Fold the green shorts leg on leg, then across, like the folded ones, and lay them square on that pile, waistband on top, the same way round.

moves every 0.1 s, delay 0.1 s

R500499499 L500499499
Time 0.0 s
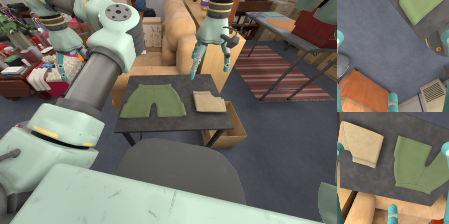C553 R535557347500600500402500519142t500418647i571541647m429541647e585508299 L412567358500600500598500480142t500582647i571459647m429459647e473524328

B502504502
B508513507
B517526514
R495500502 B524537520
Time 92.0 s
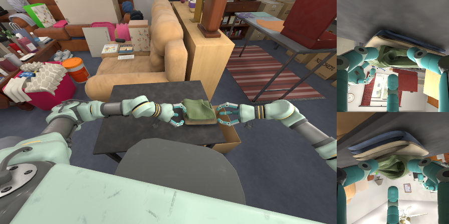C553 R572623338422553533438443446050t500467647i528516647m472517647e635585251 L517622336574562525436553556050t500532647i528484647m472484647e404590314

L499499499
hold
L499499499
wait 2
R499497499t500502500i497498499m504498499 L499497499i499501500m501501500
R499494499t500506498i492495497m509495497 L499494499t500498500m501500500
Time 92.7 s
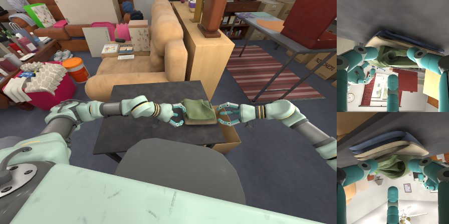C553 R573622338422553533438443446047t500468646i527516646m473516647e635585251 L517622336574562525436553556049t500532647i528484647m472484647e404590314

R499490499t500502499i497498499m504498499 L500490499t500495498i495503498m505503498
R498486499t500507498i492495497m509495497 L502486499t500497500i497501500m503502500e503491507
R496482499t500500501i500500501m500500501 L504482499t500495499i495503499m505503499
R494480499t500505499i494497499m506496498 L507480499t500499501i499501501m501501501
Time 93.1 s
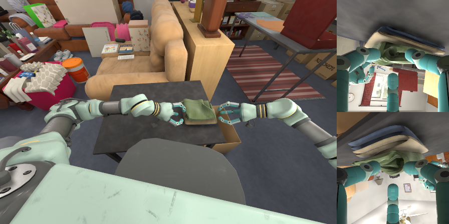C553 R572618338422553533438443446035t500472645i522512645m479512645e636584251 L518618336574562525436553556040t500527646i524486646m476486646e404587316

R490480499t500498501i502501502m498501501 L512481499t500497499i496502499m504502499
R486481498t500505499i494497498m506496498 L517482499t500501500i501499500m499499500
R482484497t500500502i503502502m496502502 L522484499t500499500i499500500m500500501
R478487497t500502500i497499500m502499500 L526487499t500501501i501499501m499499501
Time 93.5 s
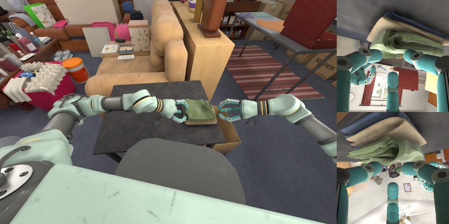C553 R569614338422553533438443446029t500475645i519511645m482510644e636582251 L523613335574562525436553556038t500527646i523486646m476486646e409586320

R476491497t500500501i503502502m496502502 L530491499t500495498i494503498m506503498e532499515
R474494497t500503499i497498499m503498499 L532495499t500497500i498501500m503502500e534500514
R475497497t500501501i501500501m499501501 L531497499t500496498i495503498m505503498
R476499497t500503499i495497499m504498499 L528500499t500491497i489507495m511507495
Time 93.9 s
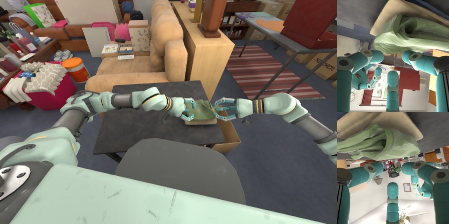C553 R561612337422553533438443446029t500476646i519511646m481511645e635582253 L532612335574562525436553556031t500523646i520488645m480488646e419586324

R481500498t500501501i500500501m499501501 L521501499t500500501i500501500m501501500
R486500498t500504498i495497498m505497498 L515501499t500495499i494504498m507504498
R492501498t500499501i501501501m498501501 L509501499t500505502i505497503m495497503
R495502498t500499501i502501501 L504502499t500503502i504497503
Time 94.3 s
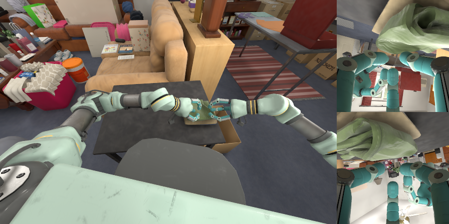C553 R556613337422553533438443446025t500478646i517510646m482510645e634584255 L539613335574562525436553556022t500521645i516491644m484491645e426587325

R498505498 L501505499t500504502i505497503
R499508499 L499509499
R500512499 L498512498
R500514499 L498514498
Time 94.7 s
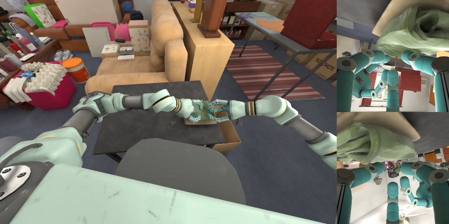C553 R556615337422553533438443446029t500477647i519511647m480511646e634585255 L539615335574562525436553556029t500523647i520489647m481489646e426589325

R500516498 L498515498e498509495
R500516498 L498516498e498509495
R500515498 L498515498e499508496
R500513499 L499513499
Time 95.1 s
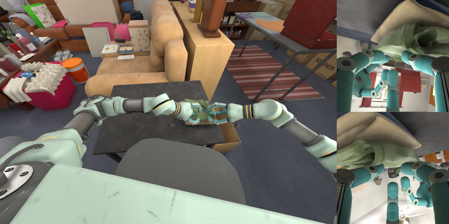C553 R556621336422553533439443446029t500477647i519511647m480511646e633587254 L538621335574562525436553556029t500523647i520489647m481489646e425592323

R500510499 L499510499
R499507499 L499507499
L499504499
hold
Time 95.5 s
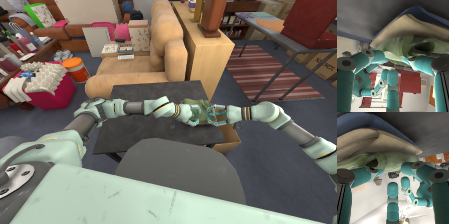C553 R556623336422553533438443446029t500477647i519511647m480511646e633588253 L538623335574562525436553556029t500522646i520489647m481489646e425594322

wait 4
R499499500
Lt500502501
hold
Rt500499499 Lt500503501
hold
hold
hold
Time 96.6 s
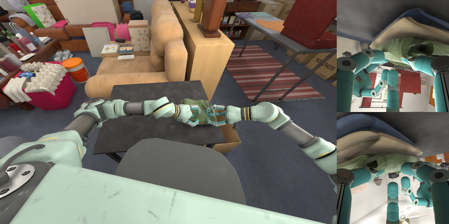C553 R556623337422553533438443446029t500477646i519511647m480511646e633588254 L538623335574562525436553556029t500523647i520489647m481489646e425594322

Rt500498501i499499500m501500500
R499498500 L499498499t500505500i502499500m498498500
R499496500i501500500m499500500 L499497499t500505500
R500493500t500497500i504502500m497502500 L499494499t500508500i503498500m496498500
R500490499t500497500i505503500m496502500 L498490499
R501486499t500494500i505503500m495503500 L497486500t500508501i504498500m496498501
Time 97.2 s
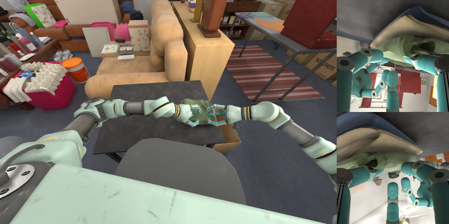C553 R557622337422553533438443446034t500475646i522512647m478513646e633588254 L538622335574562525436553556037t500528646i522487647m478487646e425593322

R502483500 L495483500t500506501
R505480500t500496500i504503500m496502500 L493481500t500507500i504498500m496498500
R507479501 L490479500t500503500e492484505
R510479501t500497500i504502500m496502500 L486478500t500501500i503498500m496498500
